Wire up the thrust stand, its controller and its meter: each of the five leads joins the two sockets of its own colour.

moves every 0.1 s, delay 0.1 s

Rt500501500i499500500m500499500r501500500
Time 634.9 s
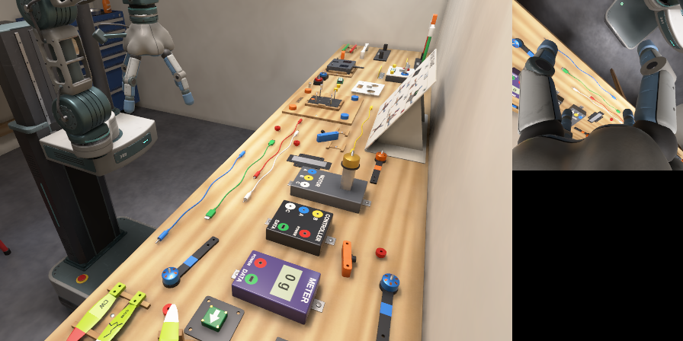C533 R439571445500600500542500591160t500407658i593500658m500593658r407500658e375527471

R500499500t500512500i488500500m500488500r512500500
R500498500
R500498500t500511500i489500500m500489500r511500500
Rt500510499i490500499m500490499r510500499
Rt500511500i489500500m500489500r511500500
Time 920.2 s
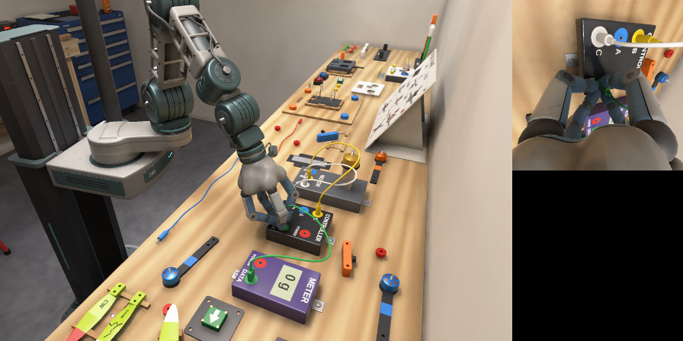C533 R512628396534592479534467412012t500489651i521500656m500520656r495500648e453522451

R498501500t500495503i489500496m500489496r493500504
Rt500489505i497500500m500498500r485500507
R499501500i497500499
Rt500493503i492500497m500493497r494500503
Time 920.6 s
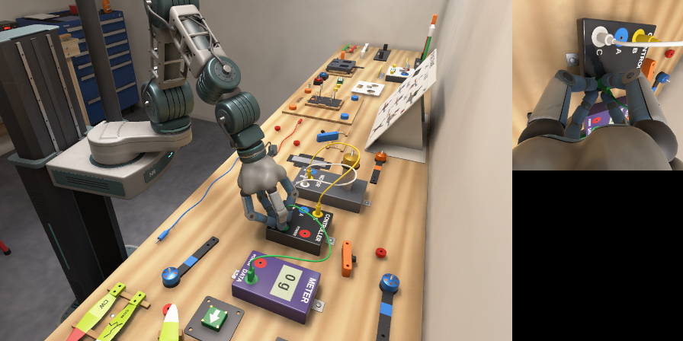C533 R511628396533592480534468412018t500485653i523500657m500522657r484500654e453522451

Rt500498501i487500494m500488494r504500498
Rt500499501i486500494m500487494r505500498
Rt500497501i490500495m500491495r502500499
Rt500492504i497500499m500498499r493500503
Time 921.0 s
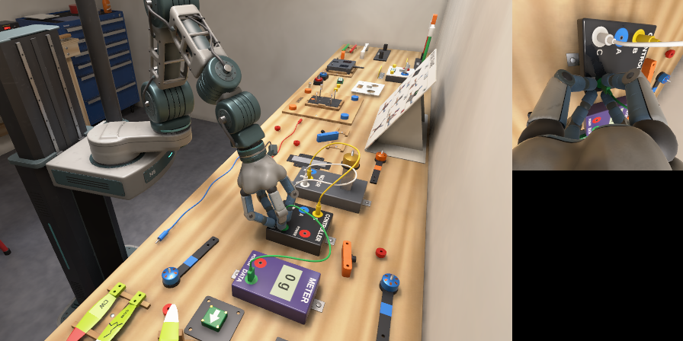C533 R511628396533592480534469412017t500485653i522500657m500521657r487500652e453522451

Rt500488504i503500500m500504500r487500505
Rt500487505i504500501m500505501r488500505
Rt500486505r489500504
Rt500487505i502500500r490500504
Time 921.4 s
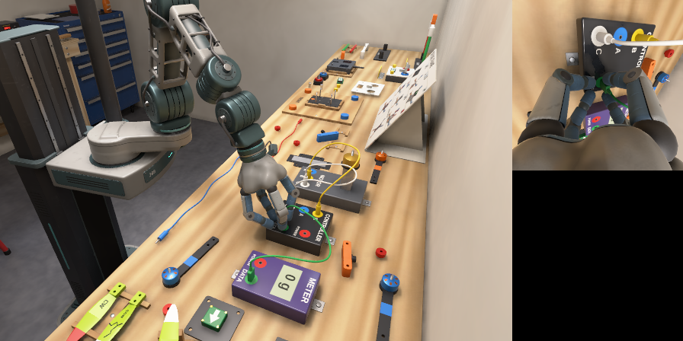C533 R511627396533592480534468412024t500482654i526500658m500525657r481500655e453522451

Rt500486506m500501500r489500504
R499504502t500485506r489500504
R499503502t500484506r488500504
R499502502t500483506r489500504
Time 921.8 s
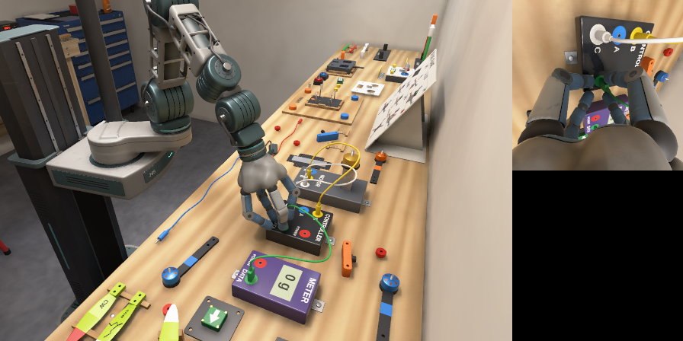C533 R511626395533592479534468412029t500478656i528500658m500526657r475500657e453522452

R497500503t500484505i499500499
R496497503t500485505i498500500
R492493505r502500500
R489489505t500492502i499500500r506500498
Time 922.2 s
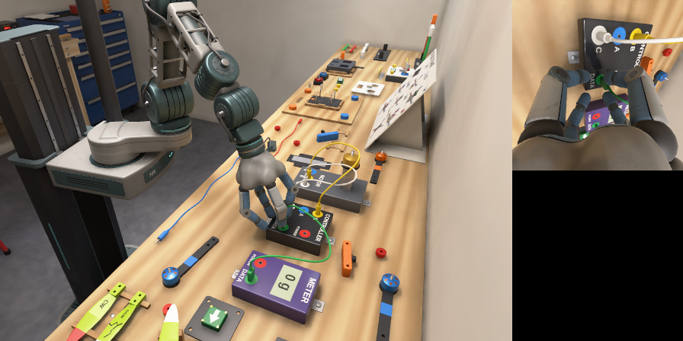C533 R510625397533592480534469411042t500466660i527500657m500526657r467500660e452521453

R484483507t500506498
R479479511499499501500t500511497r505500498
R476477521495493506500t500511497
R477477532490486511500t500506498
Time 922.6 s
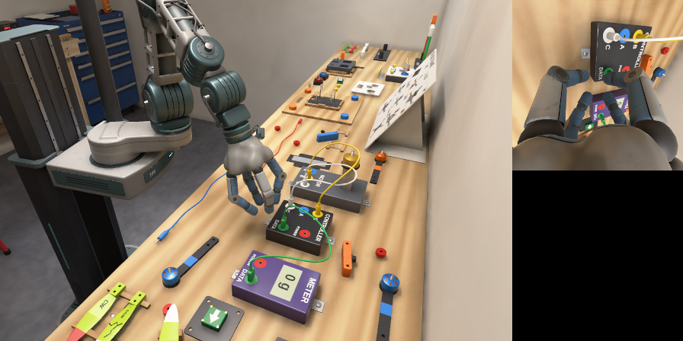C533 R502617401532592479536468413037t500470659i526500657m500526657r473500658e445519461

R483480545485480517500
R491485554482476522500e482500546
R500492558482474526500
R507497560483474528500
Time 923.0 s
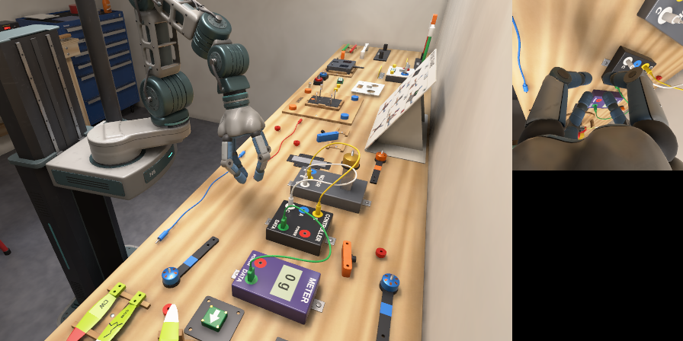C533 R496609423513592463574467442034t500474658i526500657m500526657r474500657e435518484

R513501559486474529500
R515504560488475531500
R516508560489476532500
R517513558491476533500
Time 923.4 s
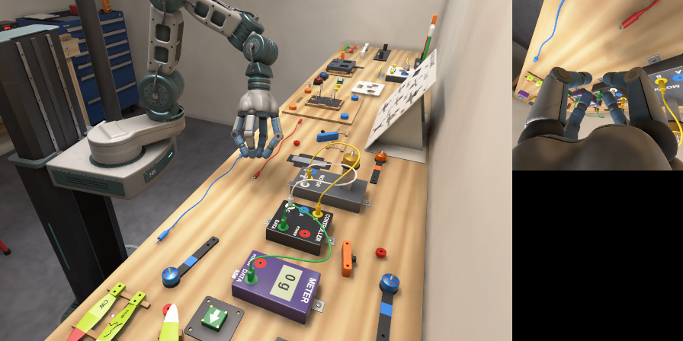C533 R500610445493586449597493475034t500474658i526500657m500526657r474500657e445520490

R517524553494477534500
R516533545496479534500
R512534531497484528500
R507528519498489520500
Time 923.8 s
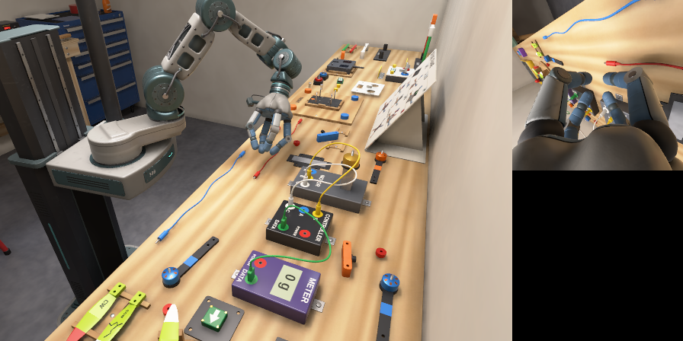C533 R507622466471571436590544507034t500474658i526500657m500526657r474500657e475538507

R503516508500494511500
R501506502
hold
hold
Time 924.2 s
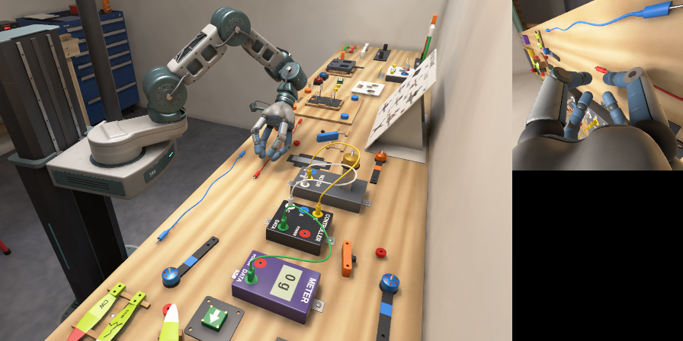C533 R507626468467568434584552512034t500474658i526500657m500526657r474500657e480544509

R497503496500499499500t500502500i498500500m500498500r502500500
R492507491500498499500t500504498i495500498m500496498r505500498
R487511485500498500500t500501500i499500500m500499500r501500500
R486514483500498500500t500503499i496500499m500496499r504500499
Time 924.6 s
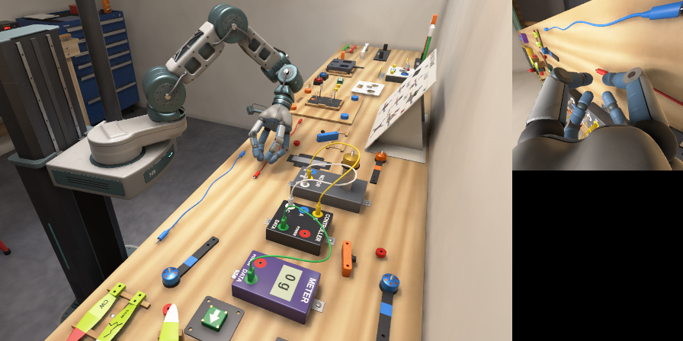C533 R504629465469568433584552514029t500476657i523500656m500524656r477500656e478541508

R489514485501498499500t500505498i492500497m500492497r508500497
R493511489t500499501i501500501m500501501r499500501
R496509494t500498501m500502501
R499507497t500501501i500500502m500500502r500500502
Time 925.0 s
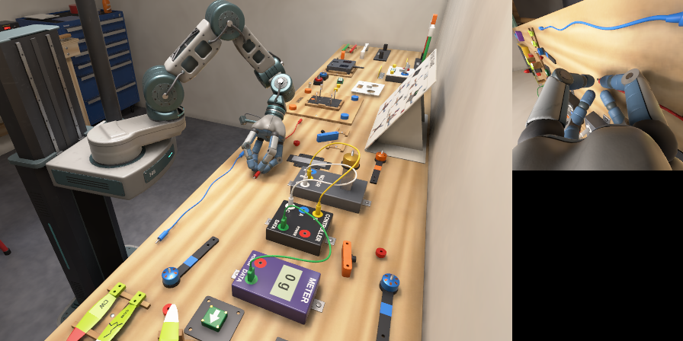C533 R501634460471568433585551515026t500477657i521500657m500522656r479500657e477540506

R500504499t500504500i497500501r503500501
R500503499m500497501
Rt500504501i496500501m500497501r505500500
R500502500t500504501i502500501m500502501r504500500
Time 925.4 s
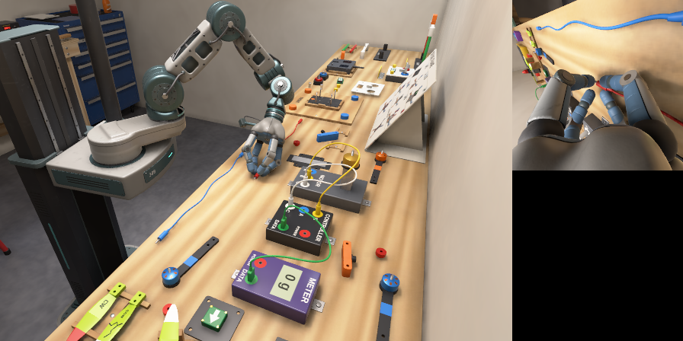C533 R501635460471569433585551515019t500481657i518500657m500519657r481500658e477540506

Rt500500499i499500499m500499499r502500499
Rt500502497i495500497m500495497r505500497
Rt500503497i492500496m500492496r507500496
hold
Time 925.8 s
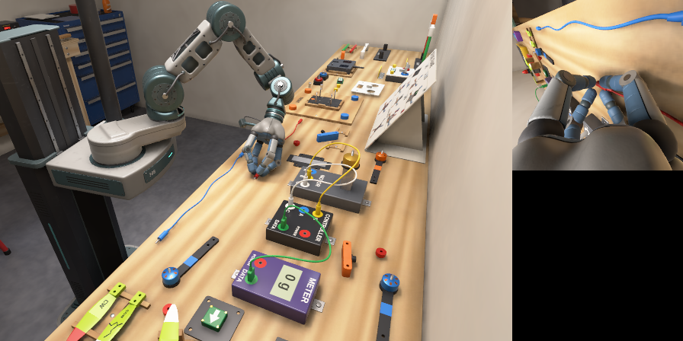C533 R501635460471569433585551515016t500483656i517500656m500518656r485500656e477540506

Rm500493497
hold
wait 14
R500497500
R500493500
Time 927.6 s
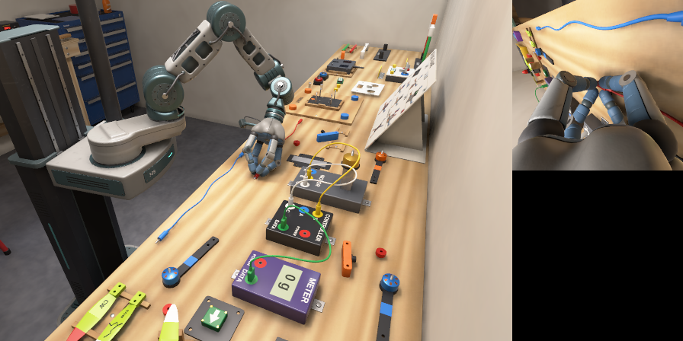C533 R501635460471569433585551515013t500486655i517500656m500518656r490500654e477540506

R499489497499500500500
R496487491499500499500
R491488480498500497500
R486491469496500495500
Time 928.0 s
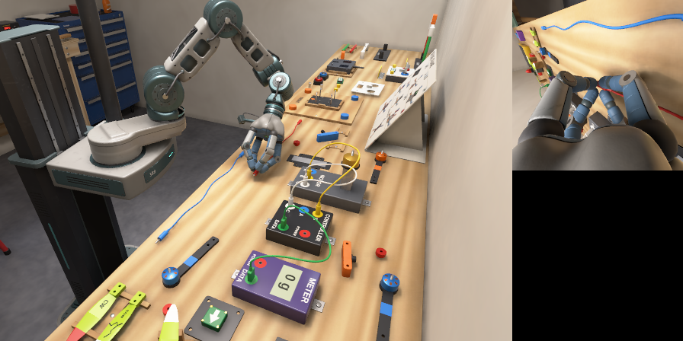C533 R499630455472568432586549515013t500486655i517500656m500518656r490500654e474536503

R484493463496500493500
R483494462496500493500e486488485
R483495461496500493500
R483496461496500493500
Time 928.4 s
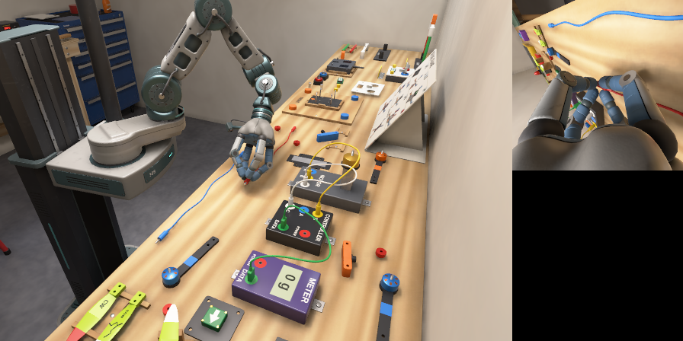C533 R492627439479566428590541512013t500486655i517500656m500518656r490500654e468530496

R484497460496501493500
R484496460496500493500
R485496461496500492500
R486496460496500492500e490497483
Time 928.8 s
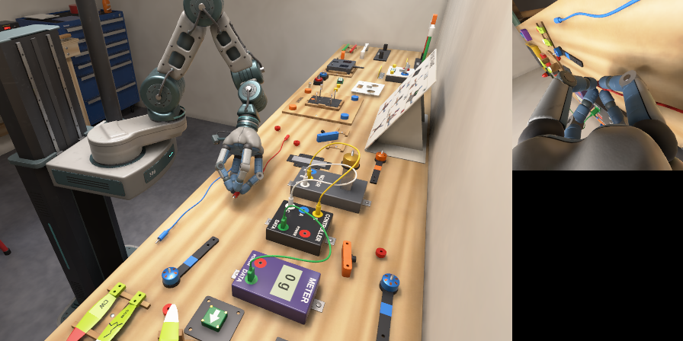C533 R485626421486564425595531509013t500486655i517500656m500518656r490500654e465527487

R488496459497500493500e489500484
R490496459497500493500e490501483
R494496458496499493500e493502482
R498495457496499492500e497499476
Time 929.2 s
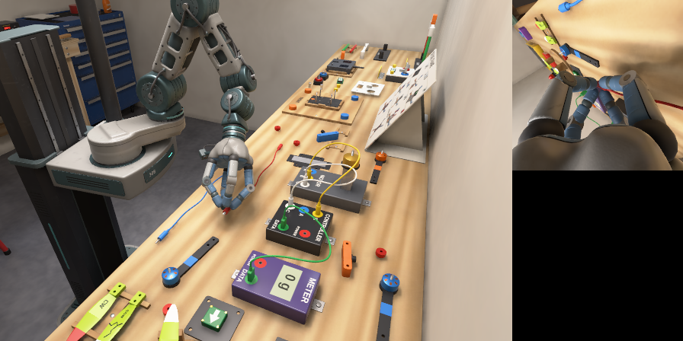C533 R481624403493562421597521508013t500486655i517500656m500518656r490500654e461527479

R503495458497500492500e500499474
R507496458497500493500
R512497460497499493500
R517499463497499492500
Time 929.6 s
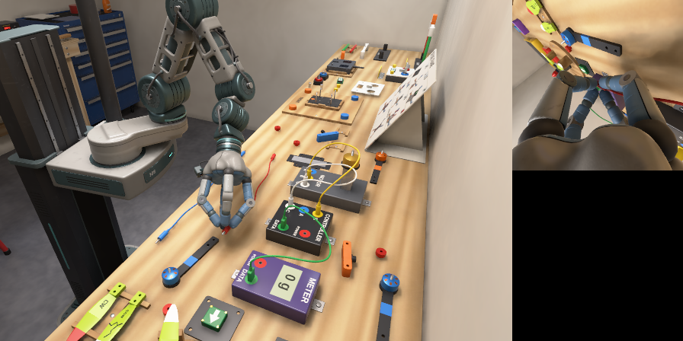C533 R483623387499559419599512508013t500486655i517500656m500518656r490500654e461527470

R522501468498499492500
R523503476498499494500
R517507486499500496500
R510510494
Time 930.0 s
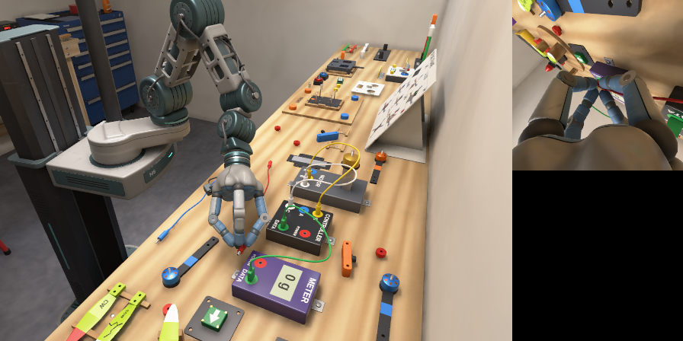C533 R492624374505556417600502508013t500486655i517500656m500518656r490500654e467530459

R505508498
R502505499
R501503500t500499500i495500498m500495498r498500500
R501501500499500500500t500496502i499500500m500499500r494500502
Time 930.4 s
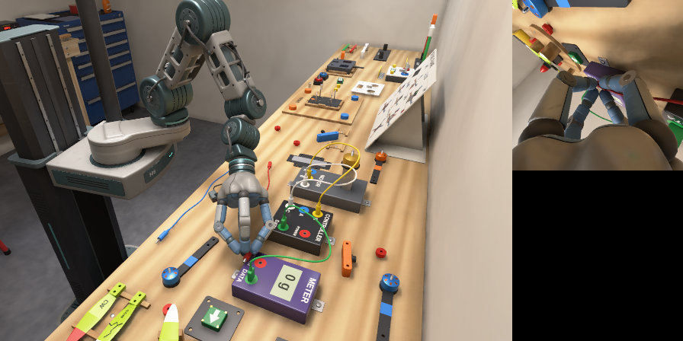C533 R494627373506556417600501508013t500486655i517500656m500518656r490500654e469532458

R502501500496502501500t500495502i503500501m500502501r491500503
R502502501494504503500t500495502i503500501m500502501r492500503
R502503501494505503500
R502503501494505503500i502500501m500501501
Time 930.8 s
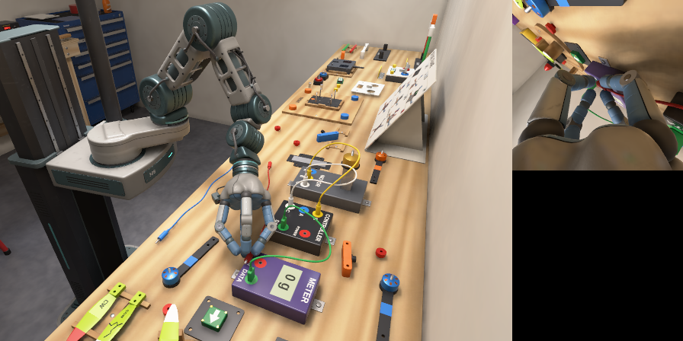C533 R494627373501551414600504504020t500481657i519500657m500520657r482500657e473536458

R501502501496503502500
Ri502500500
R500502500
Ri502500500
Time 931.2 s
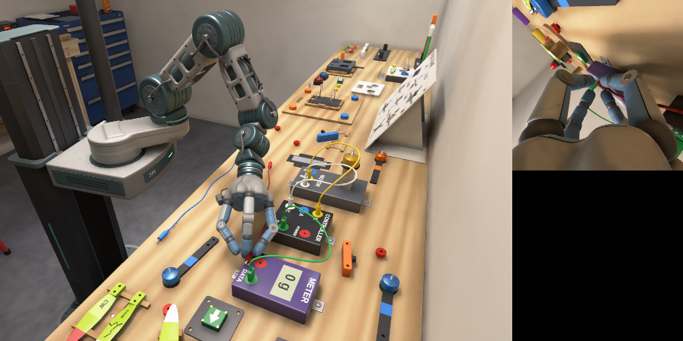C533 R495627374497547412600506500022t500480657i520500657m500521658r480500657e477540459

Rt500504500i496500500m500499499r504500500
hold
R500502500t500504500m500498499r504500500
Rt500504500i495500500m500499500r504500500
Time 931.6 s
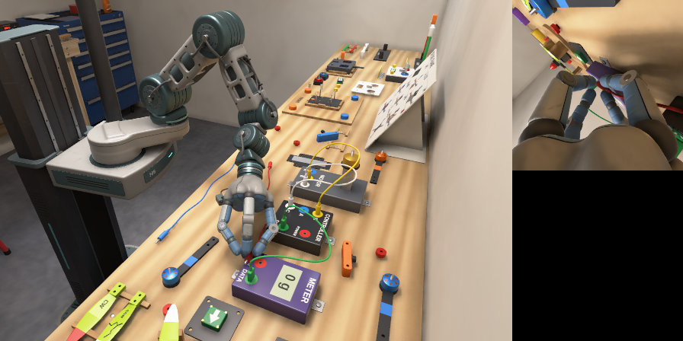C533 R495627374497547412600506500018t500484657i519500658m500521658r484500657e477540459

Rt500501500i498500499m500498499r501500500
Rt500502499i494500497m500494497r504500498
Rt500504497i489500494m500489495r508500495
Rt500507496i485500492m500485493r511500493
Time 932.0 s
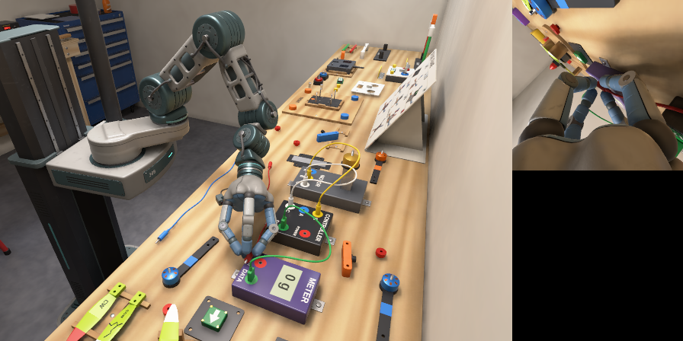C533 R495628374497547412600507500014t500486656i518500658m500520657r488500656e477540459

Ri486500493r509500495
Rt500502499i490500495m500491496r503500498
Rt500497501i496500498m500497499r497500502
hold
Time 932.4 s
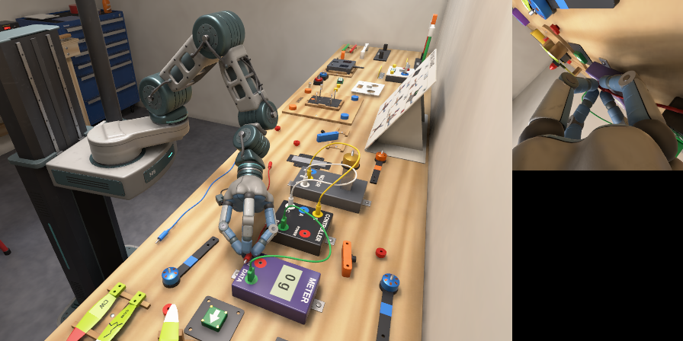C533 R495628374497547412600507500011t500488655i517500657m500519657r490500654e477540459

hold
Rt500501500i493500497m500494497r501500499
Rt500505498i488500495m500488495r507500497
Rt500506497i486500493m500486493r509500495
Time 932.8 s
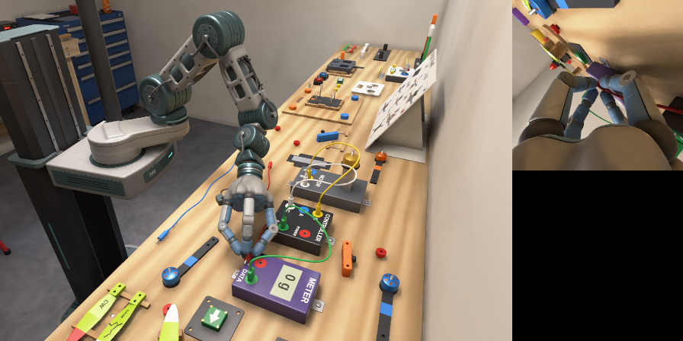C533 R495628374497547412600507500013t500487656i517500657m500520657r489500655e477540459

hold
Rt500498501i495500498m500496498r498500501
Ri496500498r497500501
Rt500497501r496500501
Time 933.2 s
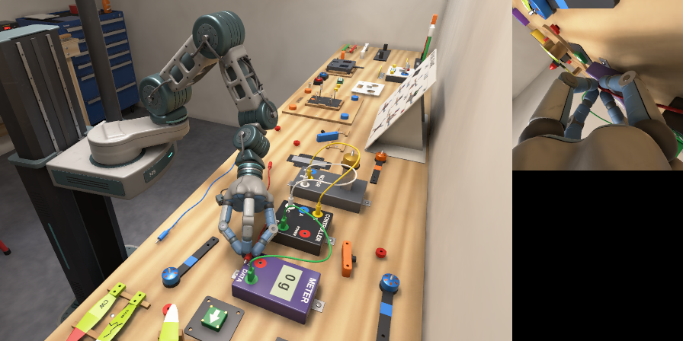C533 R495628374497547412600507500014t500487656i517500657m500520657r489500655e477540459

Rt500499500r498500500
Rt500503499i491500496m500491496r504500498
Rt500506497i486500493m500486494r509500496
Rt500506497r509500496
Rt500502499i490500495m500491496r503500499
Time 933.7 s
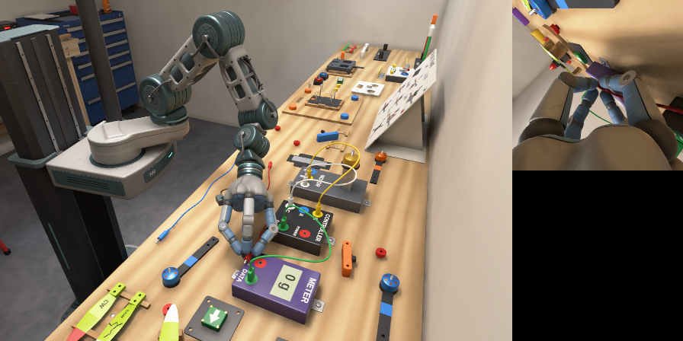C533 R495628374497547412600507500012t500488655i517500657m500519657r491500654e477540459

Rt500498502i496500499m500497499r497500502
Rt500497501i496500498r496500501
Rr497500501
Rt500501499i493500497m500494497r501500499
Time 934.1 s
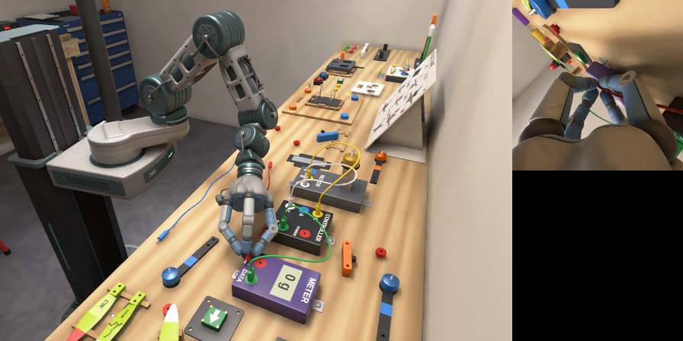C533 R495628374497547412600507500015t500486656i518500657m500520657r488500655e477540459

Rt500505498i488500495m500488495r507500497
Rt500506497i486500493m500486493r509500495
Rr508500496
Rt500498501i495500498m500495498r498500501
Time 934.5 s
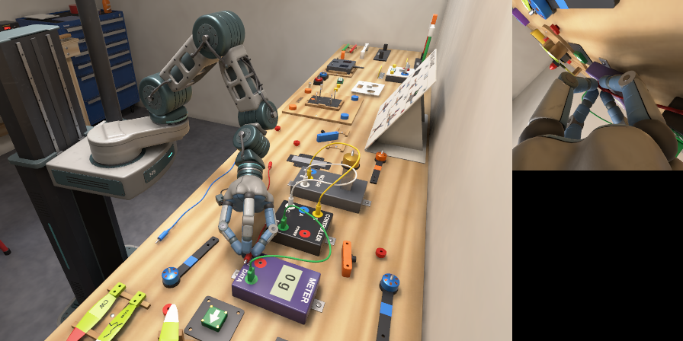C533 R495628374497547412600507500012t500488655i517500657m500519657r491500654e477540459

Ri496500499m500497499r497500502
Rt500497501i496500498
Rt500501500i493500497m500494497r501500500
Rt500505498i488500494m500488494r506500497
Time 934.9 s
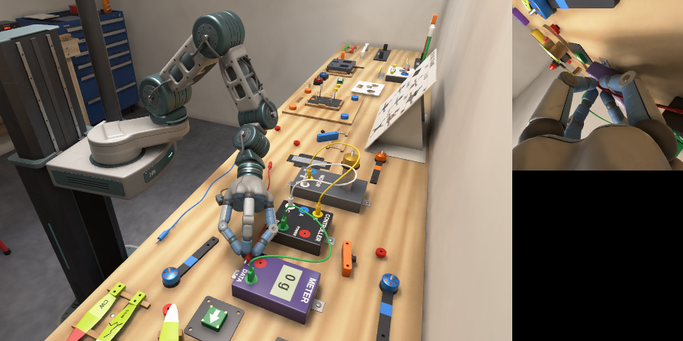C533 R495628374497547412600507500015t500486656i517500657m500520658r488500655e477540459

Rt500506497i486500493m500486493r509500495
hold
Rt500498501i495500498m500495498r498500501
Ri496500498m500496498r497500501
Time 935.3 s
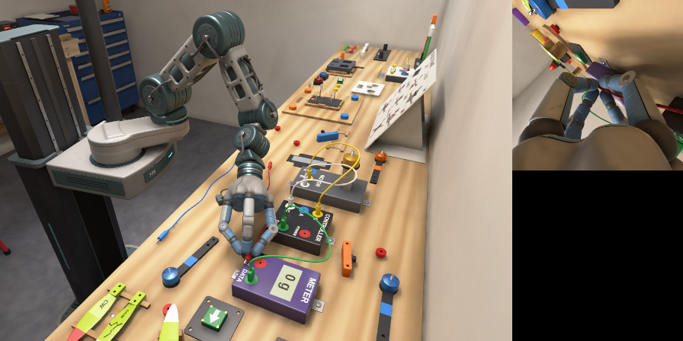C533 R495628374497547412600507500012t500489655i517500657m500519657r491500654e477540459

Rt500497501r496500501
Rt500499500m500496498r499500500
Rt500503499i491500496m500491496r504500498
Rt500506497i486500493m500486493r509500495
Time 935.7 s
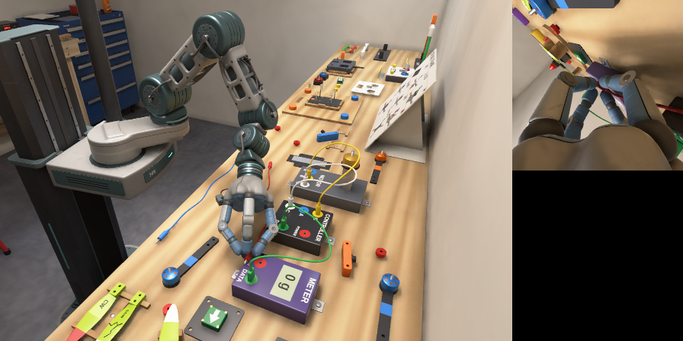C533 R494628374497547412600507500016t500486656i517500657m500520657r488500655e477540459

Rt500506497
Rt500502499i490500496m500490496r503500499
Rt500498501i496500498m500496499r497500502
Rt500497501r496500502
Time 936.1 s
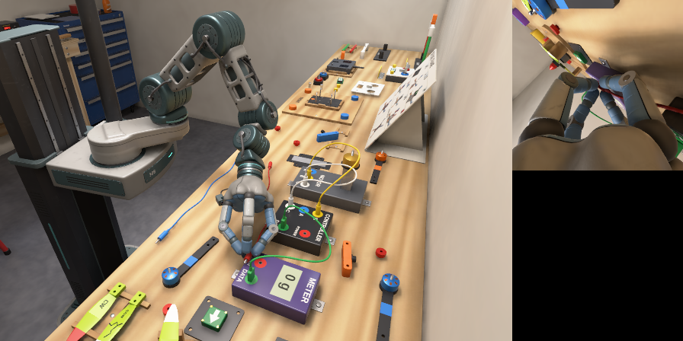C533 R494628374497547412600507500012t500488655i517500657m500519657r490500654e477540459

hold
Rt500501500i493500497m500493497r501500500
Rt500505498i488500494m500488494r507500496
Rt500506497i486500493m500486493r509500495
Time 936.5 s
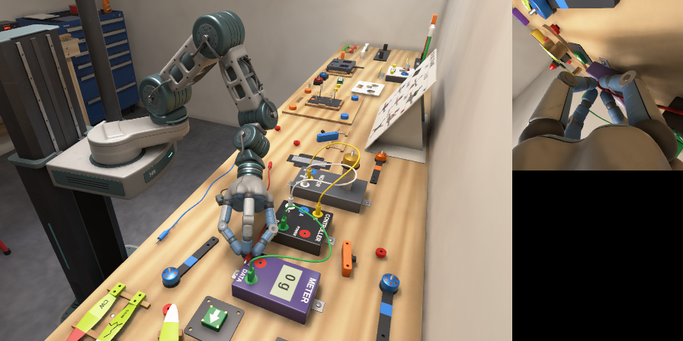C533 R494628374497547412600507500014t500487655i517500657m500520657r489500655e477540459

hold
Rt500498501i495500498m500495498r498500501
R499498500i496500499m500496499r497500502
R498496500t500497502r497500502
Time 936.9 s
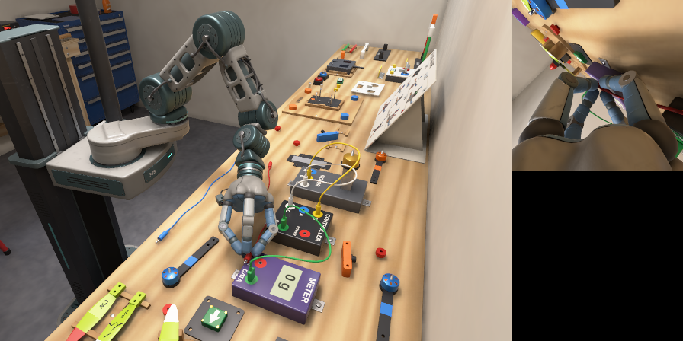C533 R494627374497547412600507500014t500487656i517500657m500520657r489500655e477540460

R496491501500501498500t500501500i493500497m500494497r501500500
R495487502501503494500t500504498i488500494m500488494r506500497
R497487501504507483500t500506497i486500493m500486493r509500495
R500489499507512472500
